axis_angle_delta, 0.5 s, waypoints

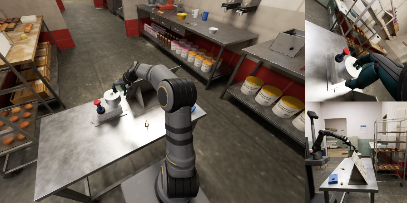R 584 30 1049, 7 8 -99, 74 66 10, 43, tips 13 11 105, 20 67 105, 6 67 105. Base. Head -28 46. Camera 10 121 1551, 61 -33 -72, -47 -88 0

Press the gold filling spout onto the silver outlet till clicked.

position: -8.5 -5.4 -8.5; rotation: 0.20 -0.16 0.97 18.0; gripper: 4.3; thumb: 0.0 0.0 0.0; index: 0.0 0.0 0.0; middle: 0.0 0.1 0.0
base: 0.0 0.1 0.0
